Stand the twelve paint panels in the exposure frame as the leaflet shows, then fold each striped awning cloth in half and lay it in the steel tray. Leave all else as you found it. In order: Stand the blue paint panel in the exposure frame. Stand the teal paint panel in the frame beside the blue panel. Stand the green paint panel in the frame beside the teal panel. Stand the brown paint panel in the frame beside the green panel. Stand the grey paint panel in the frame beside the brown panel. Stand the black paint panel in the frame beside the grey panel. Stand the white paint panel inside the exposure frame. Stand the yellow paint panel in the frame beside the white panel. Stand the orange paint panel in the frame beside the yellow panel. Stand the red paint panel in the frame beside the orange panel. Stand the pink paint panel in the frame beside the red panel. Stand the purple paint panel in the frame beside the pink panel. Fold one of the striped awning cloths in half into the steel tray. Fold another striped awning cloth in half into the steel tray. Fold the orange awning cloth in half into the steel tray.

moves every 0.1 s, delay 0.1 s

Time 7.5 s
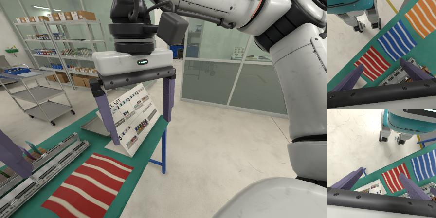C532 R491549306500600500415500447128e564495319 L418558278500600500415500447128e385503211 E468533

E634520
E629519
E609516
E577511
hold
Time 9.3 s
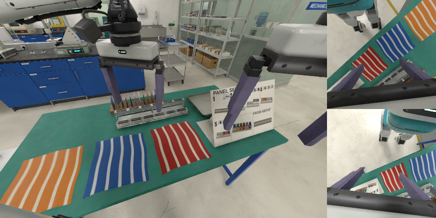C539 R550546289500600500403500526128e609492244 L479556323500600500403500526128e408501302 E515540

R499500501 B505500544
B505500549
B506501554
B507501559
B507500563
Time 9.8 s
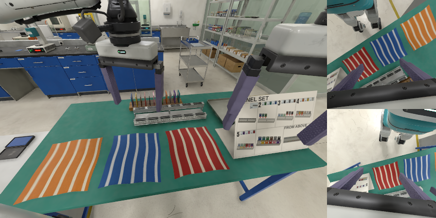C539 R550546289500600500403500526128e609492245 L479556323500600500403500526128e408501302 E515540

B507500568
B508501571
L499500500 B509501574
B509500577
B509500580
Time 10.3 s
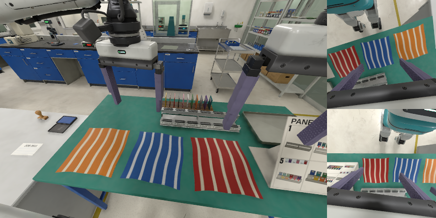C539 R550546289500600500403500526128e609492245 L479556323501600500403501526128e408501302 E515540

B509501582
R499500500 B509501583
L499500500 B509501583
B509501583
B509501583
